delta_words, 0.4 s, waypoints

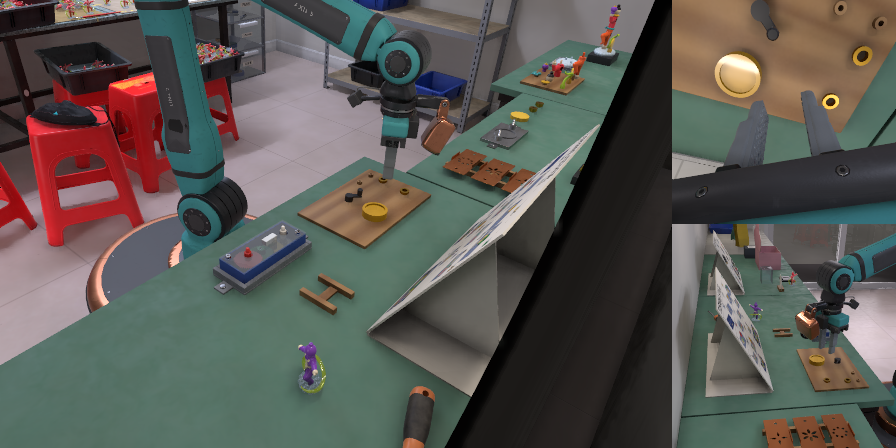R 138 478 899, 0 100 -1, 13 1 99, 31. Camera 570, 4 57 82, 100 -6 0

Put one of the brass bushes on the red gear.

R right 42 down 11 away 40 ccw 51
